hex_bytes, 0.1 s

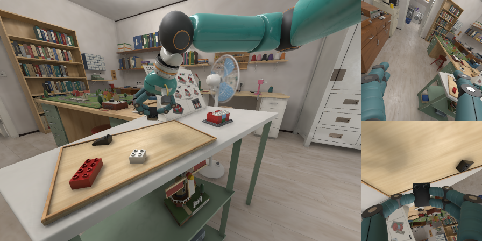R -94 106 393, -36 83 43, -89 -17 -42, 25, tips 0 -21 130, 12 21 131, -12 21 131. L -332 -178 -350, -66 37 65, 54 -37 76, 126, tips 0 75 145, 12 -74 147, -12 -74 147. Base. Head -45 19. Camera 202, 0 32 95, 100 0 0

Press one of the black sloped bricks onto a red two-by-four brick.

7936EF7F085A7EA90CEB1800800800800800800800800800800800800800800800000800800800800800800800800800800800800800800
